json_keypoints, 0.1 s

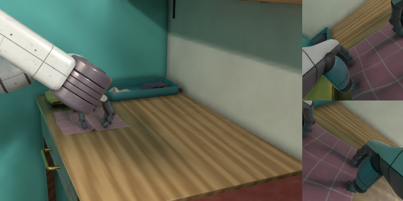R 504 188 20, 0 0 -100, 100 6 0, 54, tips 21 20 153, 30 94 154, 6 94 154. L 492 387 20, 1 1 -100, -100 -6 -1, 54, tips 21 -20 153, 30 -94 155, 6 -93 154. Base. Camera 288 -1158 543, 30 91 -30, 95 -31 1
{"right": {"points": [504.2, 187.8, 140.0, 467.4, 185.3, 20.0, 540.9, 189.7, 20.0], "thumb": [20.8, 19.9, 153.0], "index": [29.7, 94.3, 154.3], "middle": [5.9, 93.6, 153.9]}, "left": {"points": [491.2, 386.2, 140.3, 455.4, 384.6, 20.1, 528.8, 389.0, 20.6], "thumb": [20.8, -19.5, 153.1], "index": [29.6, -94.4, 154.9], "middle": [5.6, -92.6, 154.4]}, "base": [0.0, 0.0, 0.000]}

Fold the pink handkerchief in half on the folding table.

{"right": {"points": [508.4, 187.7, 136.0, 480.1, 185.3, 16.2, 535.6, 188.7, 15.9], "thumb": [21.3, 23.7, 153.0], "index": [29.7, 90.4, 154.3], "middle": [5.9, 89.6, 153.9]}, "left": {"points": [495.3, 387.2, 136.8, 464.1, 386.0, 16.6, 527.9, 389.8, 17.1], "thumb": [21.8, -24.2, 153.1], "index": [29.6, -88.3, 154.9], "middle": [5.7, -87.6, 154.4]}, "base": [0.1, 0.1, 0.000]}
